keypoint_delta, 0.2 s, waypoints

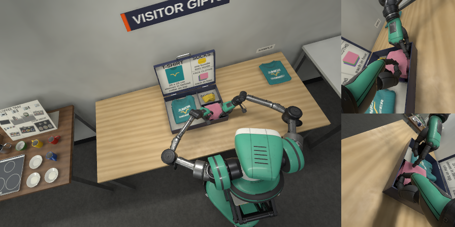R 222 1422 716, 3 100 1, -99 4 -16, 0, tips 32 83 86, 29 110 122, 6 41 64, -10 37 59, -22 37 55. L 54 1371 666, -3 100 -3, -68 -4 -73, 0, tips 33 -78 94, 29 -110 121, 5 -40 63, -10 -37 59, -22 -37 54. Base. Camera 2270, -14 87 47, 99 16 0

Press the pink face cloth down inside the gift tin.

R500501500501501500501501500t500500501i500500500m500500500r500500500l500500500 L501505500t500500500i500500500m500500501r500500500l500500500 B500500500
